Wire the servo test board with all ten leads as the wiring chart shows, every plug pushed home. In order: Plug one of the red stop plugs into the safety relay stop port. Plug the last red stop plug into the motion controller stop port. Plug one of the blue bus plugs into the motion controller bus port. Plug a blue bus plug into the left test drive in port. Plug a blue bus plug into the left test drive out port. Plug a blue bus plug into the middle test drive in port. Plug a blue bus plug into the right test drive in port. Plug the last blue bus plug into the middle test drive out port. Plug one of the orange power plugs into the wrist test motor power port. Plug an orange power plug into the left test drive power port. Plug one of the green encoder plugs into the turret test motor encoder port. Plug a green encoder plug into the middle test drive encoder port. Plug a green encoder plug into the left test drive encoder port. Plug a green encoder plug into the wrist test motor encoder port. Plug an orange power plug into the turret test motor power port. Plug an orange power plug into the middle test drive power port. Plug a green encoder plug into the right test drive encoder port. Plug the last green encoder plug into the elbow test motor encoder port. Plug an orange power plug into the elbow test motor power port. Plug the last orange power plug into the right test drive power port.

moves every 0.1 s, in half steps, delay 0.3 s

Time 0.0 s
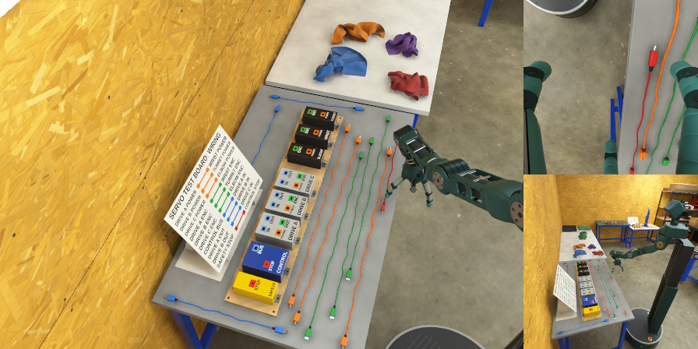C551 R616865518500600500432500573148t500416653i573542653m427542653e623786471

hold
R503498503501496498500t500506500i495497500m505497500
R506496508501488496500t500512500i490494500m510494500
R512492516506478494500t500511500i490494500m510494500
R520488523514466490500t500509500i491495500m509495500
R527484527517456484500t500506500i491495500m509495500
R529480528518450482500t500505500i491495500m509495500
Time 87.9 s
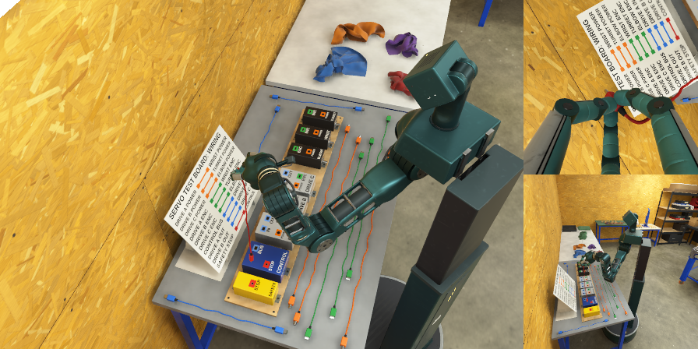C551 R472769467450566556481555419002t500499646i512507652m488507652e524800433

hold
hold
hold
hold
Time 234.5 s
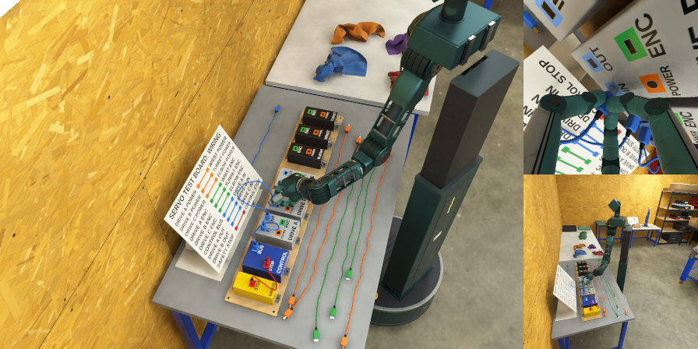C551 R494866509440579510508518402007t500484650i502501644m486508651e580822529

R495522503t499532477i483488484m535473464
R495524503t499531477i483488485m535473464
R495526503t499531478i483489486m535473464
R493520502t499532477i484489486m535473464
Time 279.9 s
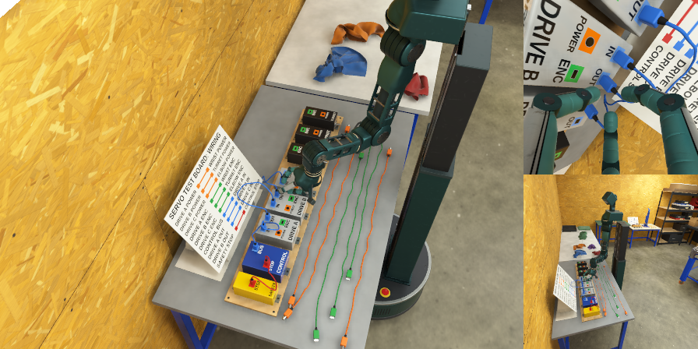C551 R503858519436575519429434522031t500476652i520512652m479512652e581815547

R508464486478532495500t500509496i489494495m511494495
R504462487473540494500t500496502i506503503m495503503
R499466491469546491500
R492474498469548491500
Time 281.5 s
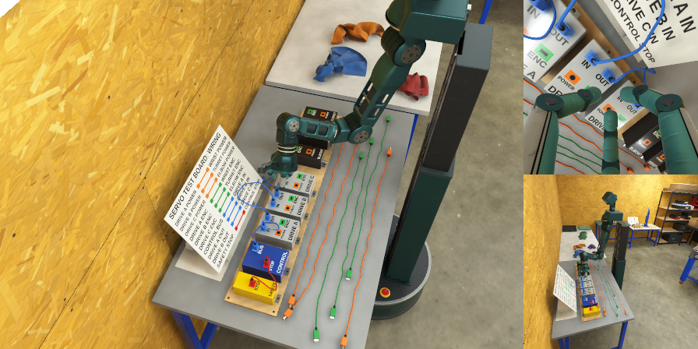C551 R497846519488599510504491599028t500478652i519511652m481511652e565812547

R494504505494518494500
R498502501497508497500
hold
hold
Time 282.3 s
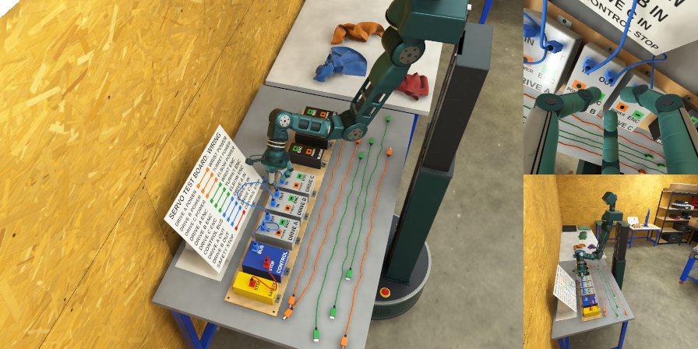C551 R495847521500600500531500595028t500478652i519511652m481511652e562810549

R500542500
R500540500
R502532501
R502520501
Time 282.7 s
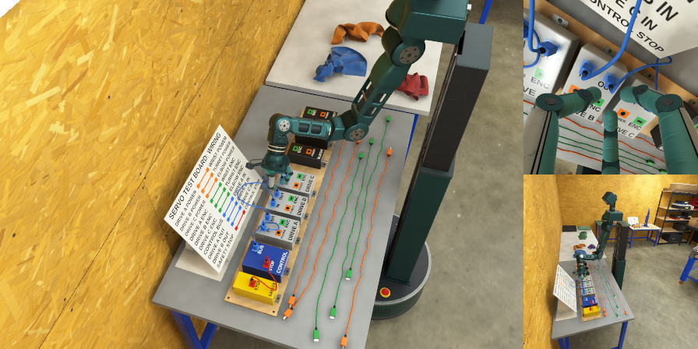C551 R495854521501600500531500595028t500478652i519511652m481511652e563811549

R500510500
hold
hold
hold
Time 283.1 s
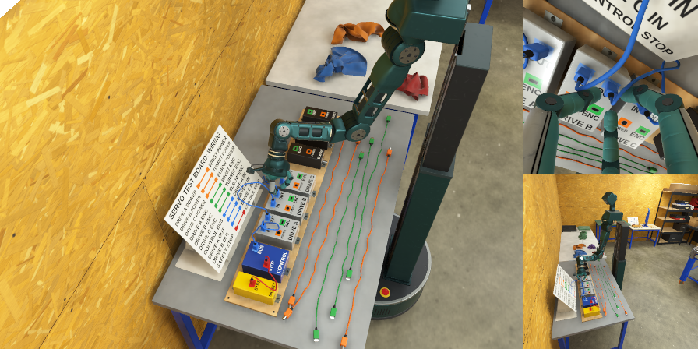C551 R495860521500600500531500595028t500478652i519511652m481511652e564811549

Rt500501500i499499500m501499500
R499500502t500507497i490495496m509495496
Rt500502500i498499500m502499500
Rt500505498i493496497m507496497
Rt500512494i485491491m515491491
Rt500501499i498499499m502499499
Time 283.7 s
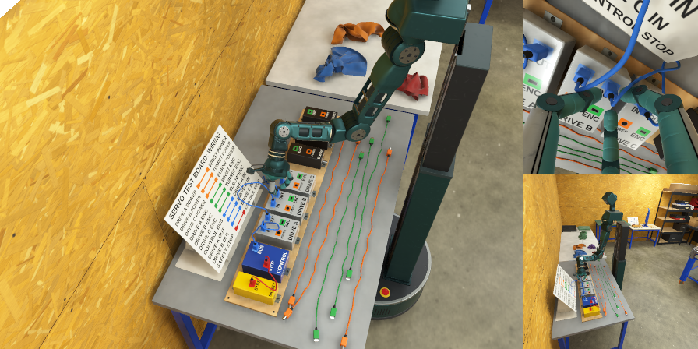C551 R495860521500600500531500595023t500480652i517510652m483510652e564811549

Rt500504499i494497498m505497498
Rt500496505i508504505m495503506
Ri507504504
Rt500500503m498501504
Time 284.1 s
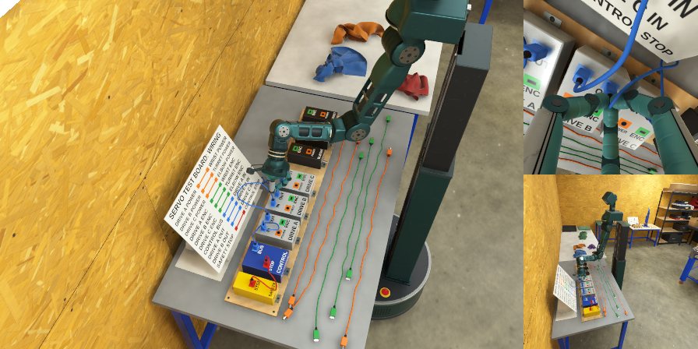C551 R495860521500600500531500595003t500489648i508505648m493504647e564811549

Rt500504500m503498501
Rt500506500m505497500
Rt500505500m505497500
Rt500505500m505497499
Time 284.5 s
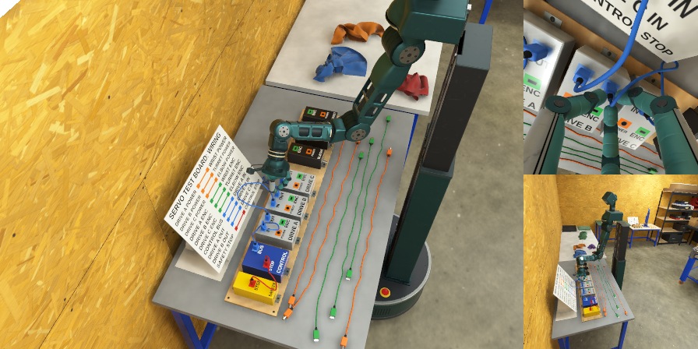C551 R495860521500600500531500595013t500485653i514508652m489507653e564811549

Rt500506499m506497499
Rt500506499m502499499
Rt500508496i493496497m510494494
Ri492495497m511494494
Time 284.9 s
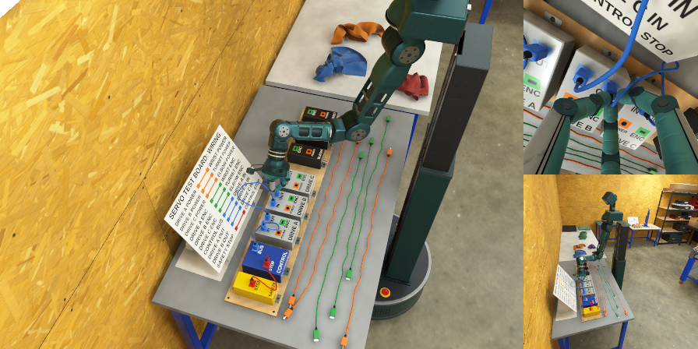C551 R495860521500600500531500595007t500491653i515509652m493504654e564811549

Rt500508496
R502506501
R502510501
R501516502
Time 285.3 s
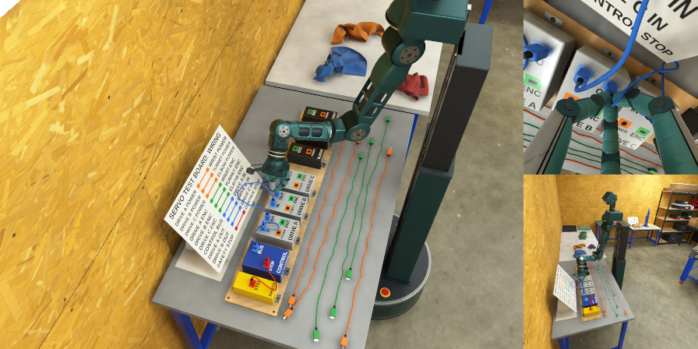C551 R495860521500600500531500595002t500492653i510506650m493504654e564811549

R503520503
R503524503
R503528503
R503528503
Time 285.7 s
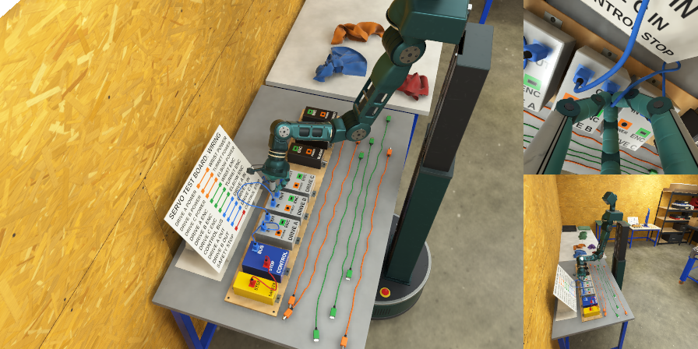C551 R495860521500600500531500595002t500492653i509505650m493504654e564811549

R503530503
hold
hold
hold
hold
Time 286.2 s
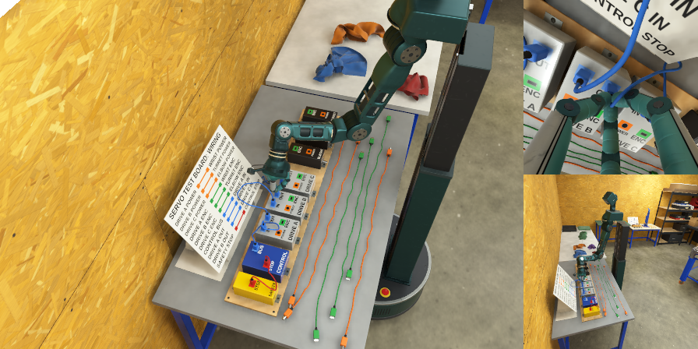C551 R495861521499600499531501595001t500493653i509505650m493504654e564811550

hold
Rt500509496i497498499m512493494
Rt500510495i496498499m513492493
Ri495497499m514492492
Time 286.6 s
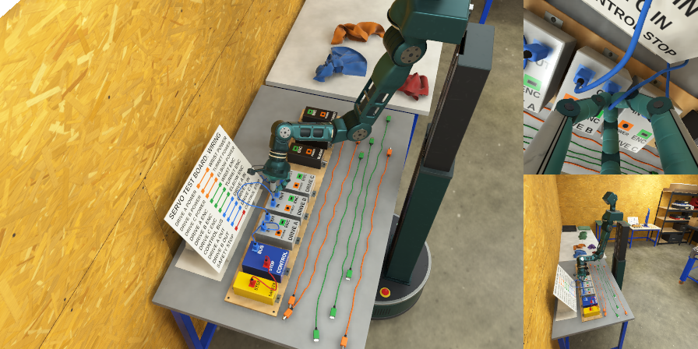C551 R495861521499600499531501595000t500493653i508505649m493504653e565812549

Rt500511494i494497498m515491491
R501520504
R499508504t500503497i499499500m508496494
R497496503t500491499i507504503m495503498
R497496503t500484500i512507504m487507499
R498498501500502500500t500484500i513508504m486508500
Rt500491500
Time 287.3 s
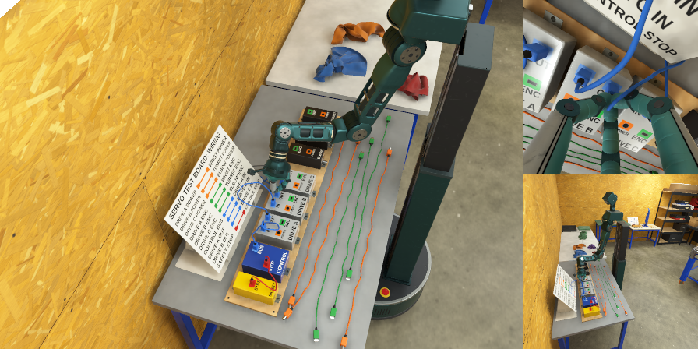C551 R495861521500600500531500595000t500493653i508505648m493504653e565812549

R502496499t500498500i503502501m496503501
R501490498
R498482499i499500500
R498472501
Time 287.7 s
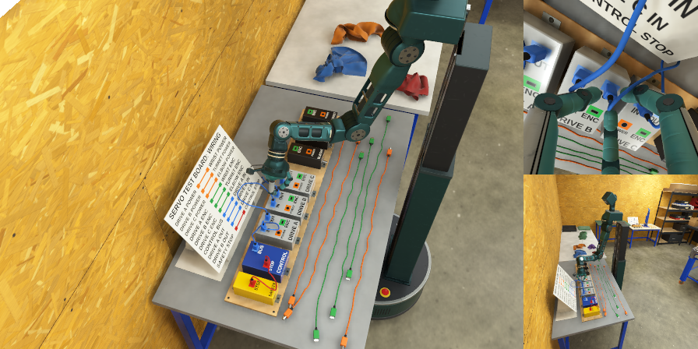C551 R495860521500600500532500595030t500477652i520512652m481511652e564812549

R499466502
R500468500
R500478500
hold
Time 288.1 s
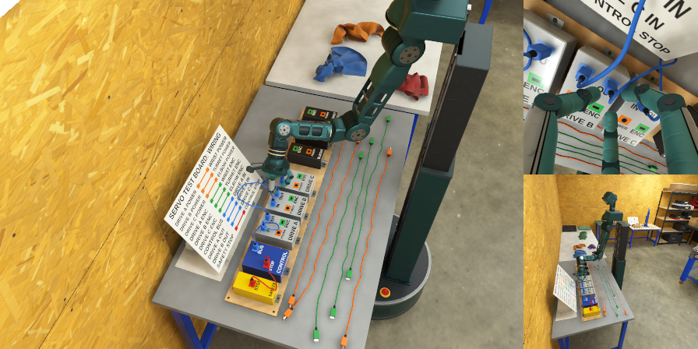C551 R495857521500600500531500595031t500477652i521512652m480512653e564811549

R500498500
hold
hold
R509496511t500499500i501500500m499500500
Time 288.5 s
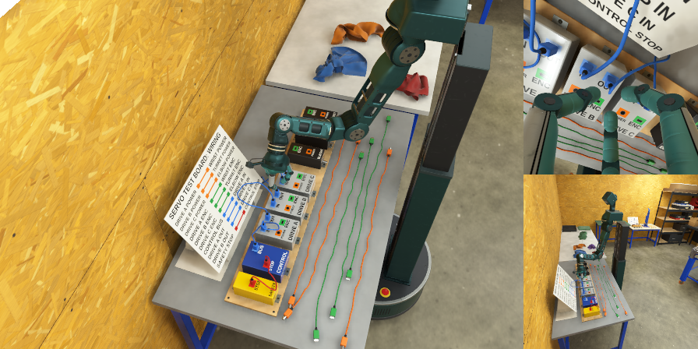C551 R495852521500600500531500595031t500477652i520512652m480512653e563811549

R520490525499500502500
R538484547497500503500
R551480566497502503500
R563482582497502503500
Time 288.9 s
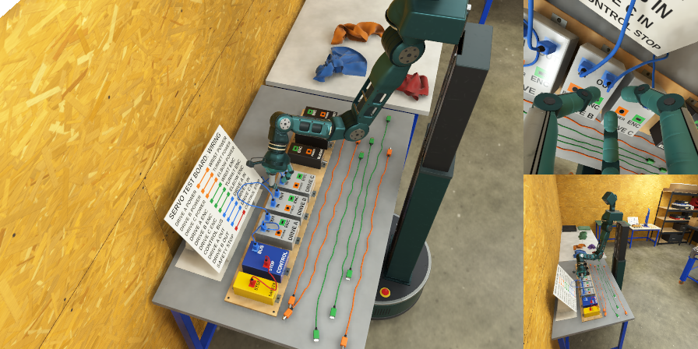C551 R496851523500600500531500595031t500476652i521512652m479512653e563811549

R571488591497504503500
R576496594499508504500
R576504594499510504500
R578512593501514504500
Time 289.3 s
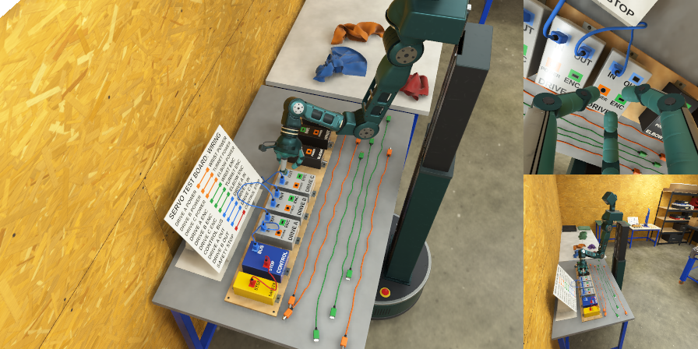C551 R507847537497600497532504595032t500476652i521512652m479512653e574814554

R579518591503516505500
R579524589505518506500
R582526588505522506500
R583528586507524504500
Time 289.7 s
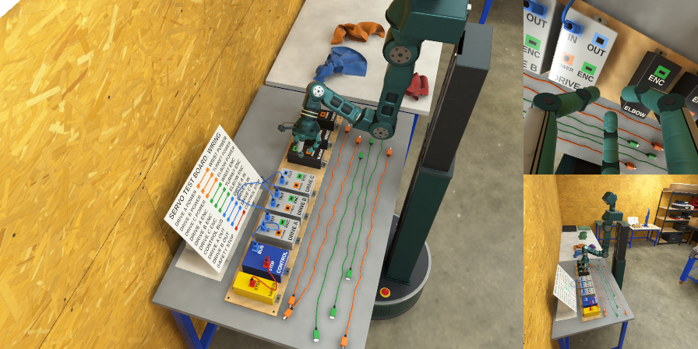C551 R523848557492600496540507591032t500476652i521512652m479512653e590816555

R583530584511526505500
R585532578517526505500
R587532572523524507500
R585534566529522507500
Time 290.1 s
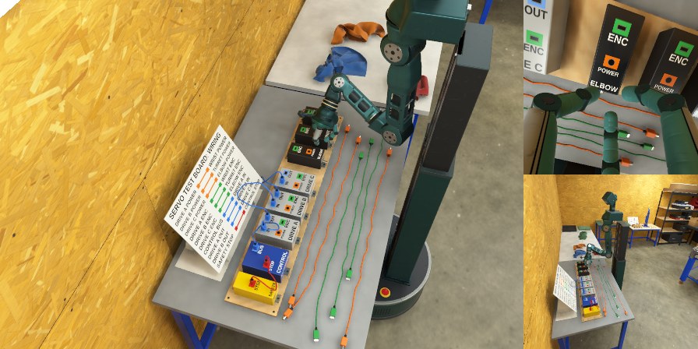C551 R540854576487599500554507584032t500476652i521512652m479512653e601816547

R580538560534522504500
R567544554539520503500
R556548549545518503500
R547552544550516501500
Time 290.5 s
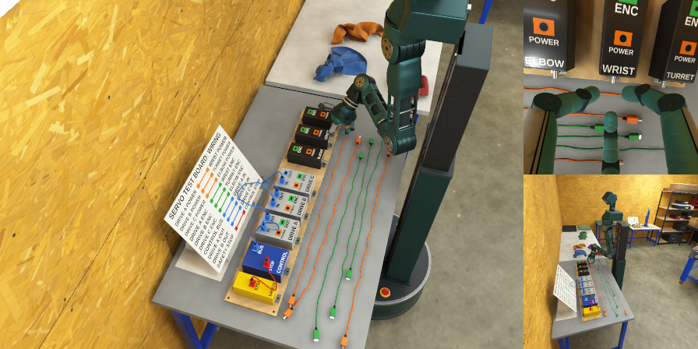C551 R557860591482596519568498574032t500476652i521512652m479512653e601813533

R538554541551514499500
R529552536547512498500
R522546532540508498500
R516532524530506497500
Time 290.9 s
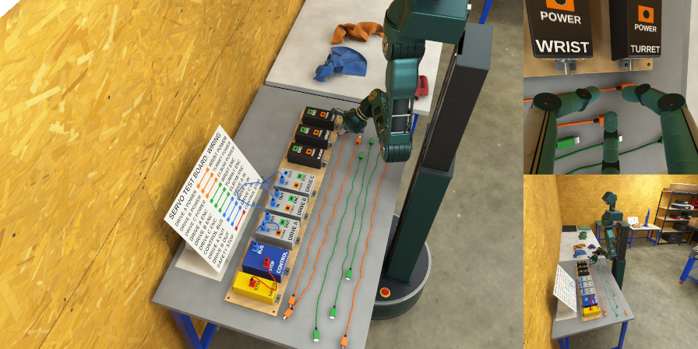C551 R568870602483585550577479561032t500476652i521512652m479512653e594809520

R510522516520504498500
R504512507511502499500
hold
hold
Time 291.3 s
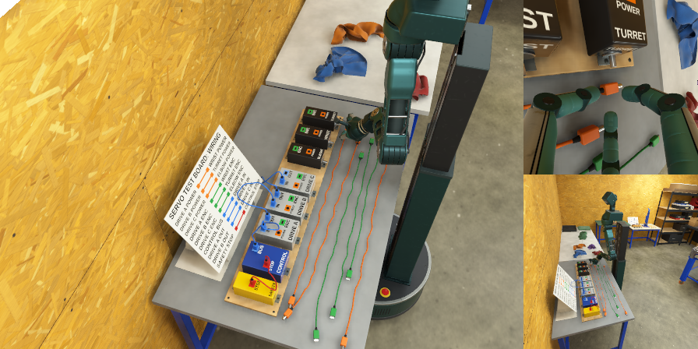C551 R572878609487569571579464549032t500476652i521512652m479512653e590807516

hold
R500502506498500499500
R498508514496500499500
R497514524494498498500
R497518530494496498500
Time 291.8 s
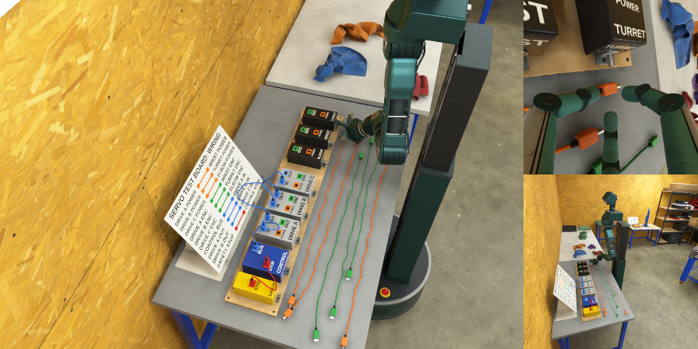C551 R572879610488567573580463548032t500476652i521512652m479512653e590807515

R497520530494498500500
R497520524
R498516514498500499500
R498512508t500502500i498499500m503498500
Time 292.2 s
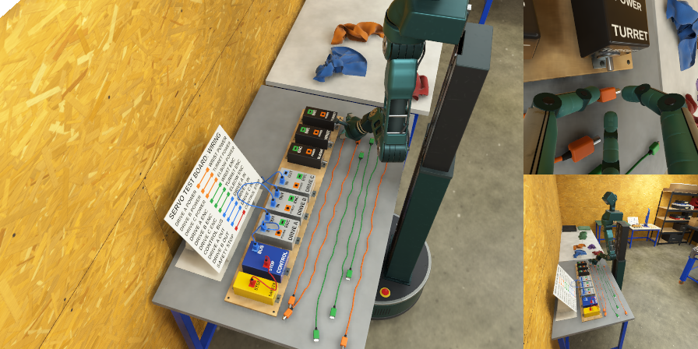C551 R572881614487569571579463550032t500476652i521512652m479512653e591810521

R499508504t500504500i496498500m505497500
R500506500t500504500i496498500
R500506500t500499500i499499499m502499499
R500508500t500509495i486492492m515491491
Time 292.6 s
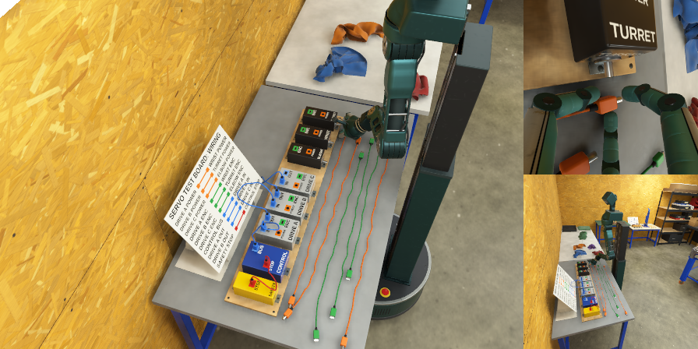C551 R571885618487571570578464551031t500477652i521512652m479512653e592811526

Rt500520489i474485482m527484481
Rt500526485i469482476m533481474
Ri477487482
hold
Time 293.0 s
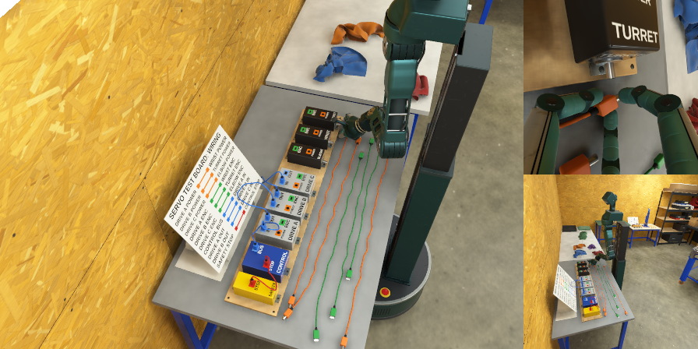C551 R571886618487571570579464551020t500481651i515509650m484509652e592812526

Ri478487481
R501500498
R501494498
R499486496t500522488i480488484m529482478
R498474493t500516492i486492490m522486485
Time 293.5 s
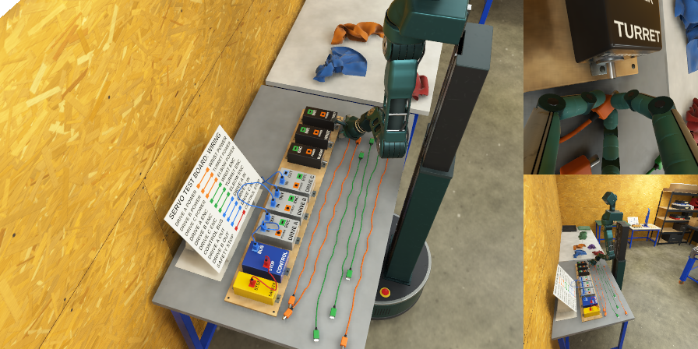C551 R571886618487571570579464551011t500484650i508504647m486508650e592812526

R495464488i487492490m521486485
R495458488i487492490m521486485
R495460488i487492490m521486485
R499468491i487492490m521485485
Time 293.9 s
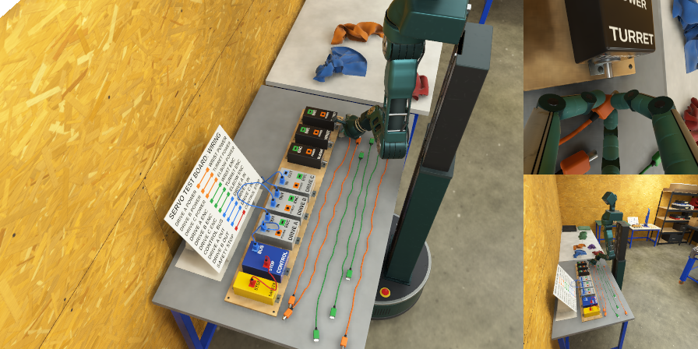C551 R571883617487571569578464551011t500483650i508504647m486508650e593811525

R498480493i487492490m521485486
R499490498i487491490m521485486
Ri487491490m521485486
Ri487491490m521485485
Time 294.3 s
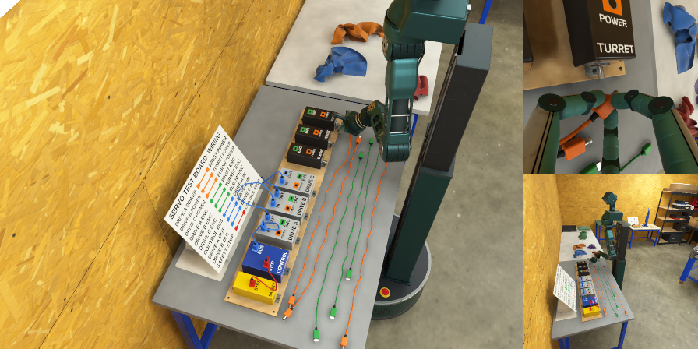C551 R570875614487571569578464551012t500483650i508505647m486508650e593809520

Ri486491490m521484485
R502500501500498500500i486491490m521484485
R504506501500494500500i486491489m521484485
R508514502500490500500i486491489m520484485
R515524505500482500500i486491489m520484485
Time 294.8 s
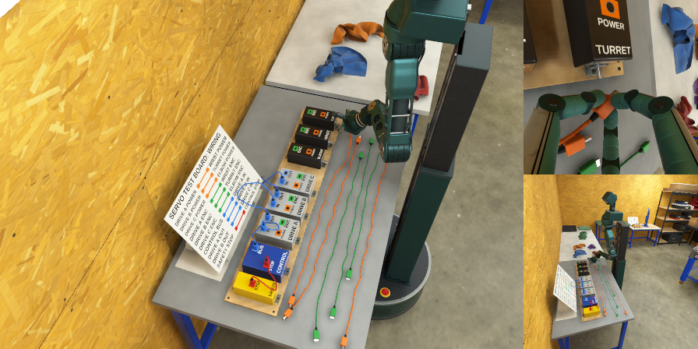C551 R570874614487571569578464551012t500483650i508505647m486508651e594809519

R522534505500474500500i486491489m520484485
R522536505500474500500t499517491i485490488m522483484
R520534504498478499500i486490488m521483484
R514528502498484499500t499519490i483489486m523481482
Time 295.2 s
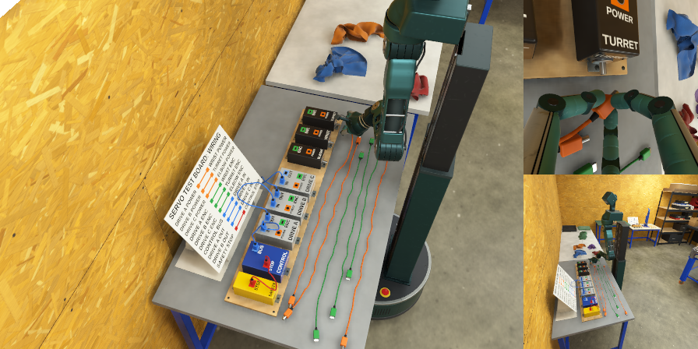C551 R572877615480571568573464559012t500483650i508504647m486508651e589810522

R508520500t499517491i485490487m521482484
R502512499500496500500t499516492i486491489m520483485
R500508500t500512494i489493492m516488490
Rt500504498i496497497m505495497
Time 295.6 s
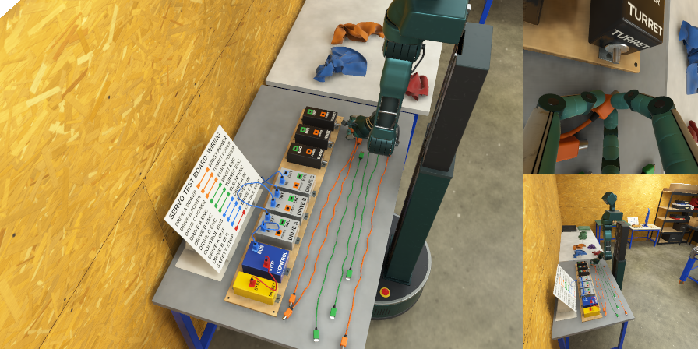C551 R575884615470571564564465569012t500483650i508504647m486508651e585813531

R500498500t500499500i501500500m499500500
R500496500t500499500i501501500
R500496500t500499500i502501500m499501500
Rt500499499i502501500
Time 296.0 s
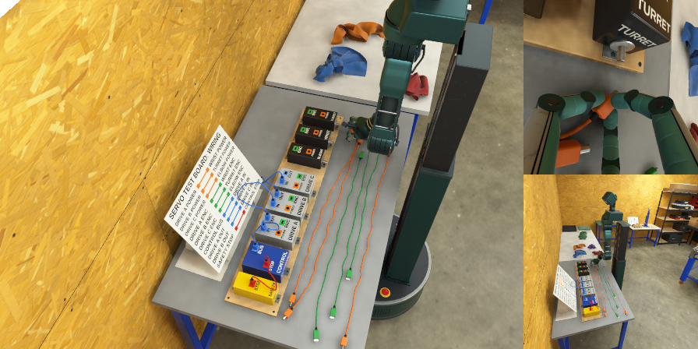C551 R576885615469571564563464569013t500482650i508505648m485509651e585813533

R501498498
R501494496m500500499
R503490490
R507486483
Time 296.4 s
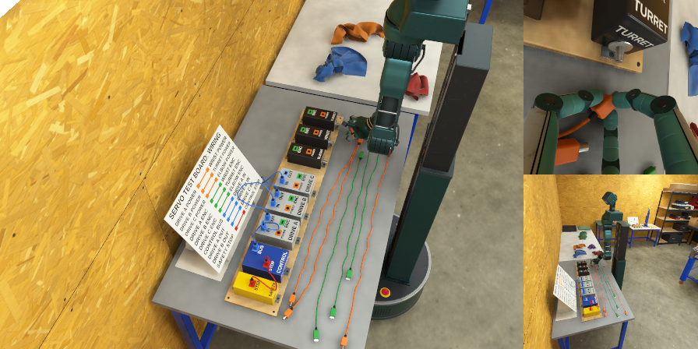C551 R576885615470571564563465569018t500480650i510506648m483510652e585813532

R511480478
R511476478
R509478476
R508482481
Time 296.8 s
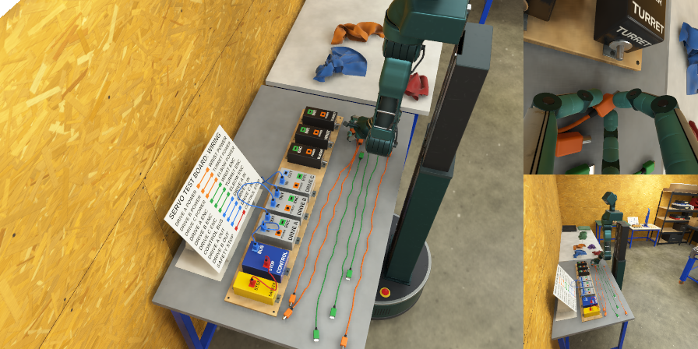C551 R577882613469571564563465569018t500480649i510506648m483510651e583813531

R506488487t500500501i501501500m499500500
Rt500498502i506504503m497502501
Rt500497502i508505504
Ri508504504
